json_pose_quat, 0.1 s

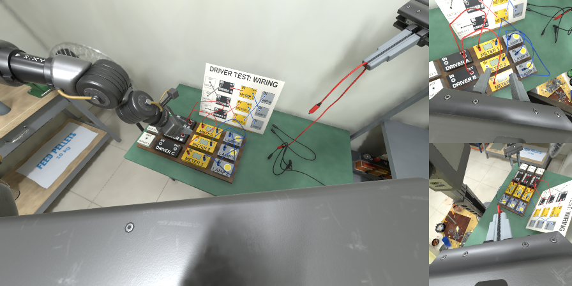R 396 -386 540, -13 69 -71, 98 21 3, 3. L 453 76 271, 26 -47 -84, -88 -47 -1, 41. Base. Camera 116 -6 730, 49 -4 -87, -9 -100 0
{"right": {"position": [0.396, -0.386, 0.540], "rotation": [0.287, -0.577, -0.723, -0.249], "gripper": 0.003}, "left": {"position": [0.453, 0.076, 0.271], "rotation": [0.141, 0.822, -0.494, 0.244], "gripper": 0.041}, "base": [0.000, 0.000, 0.000]}

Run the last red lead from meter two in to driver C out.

{"right": {"gripper": 0.000}}
